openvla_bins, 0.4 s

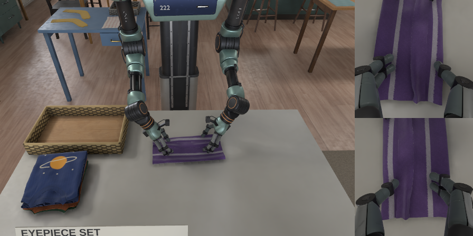R -41 123 1141, 52 64 56, 8 62 -78, 61, tips 0 -39 145, 12 38 147, -12 40 147. L 128 110 1156, -52 70 50, -9 -62 78, 80, tips 0 50 146, 12 -47 147, -12 -47 147. Base. Camera 872, 0 -75 -66

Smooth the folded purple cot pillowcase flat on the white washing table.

128 124 126 134 128 128 159 128 124 128 128 132 128 128 131 128 128 124 126 134 127 129 160 128 128 128 128 128 128 128 128 128 128 128 128
